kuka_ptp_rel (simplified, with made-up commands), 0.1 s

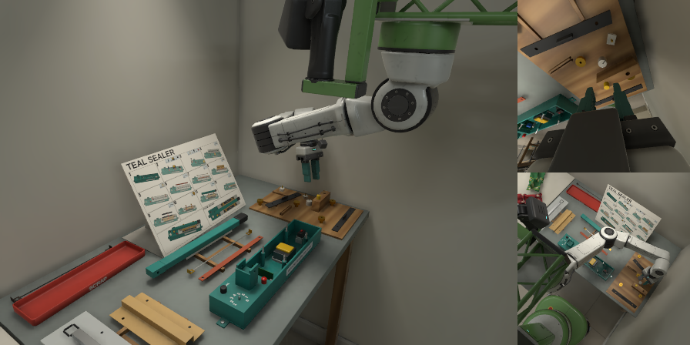R joints 1 67 87 76 -79 -95 -58, 662 -355 126, -23 8 -97, -34 -94 0, 35. Torso joints 481. Base. Camera 208 761 617, 49 -79 -37, -84 -54 3

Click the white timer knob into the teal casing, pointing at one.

PTP_REL {A1 0.41, A2 -1.06, A3 0.31, A4 -1.47, A5 0.92, A6 1.04, A7 0.93}
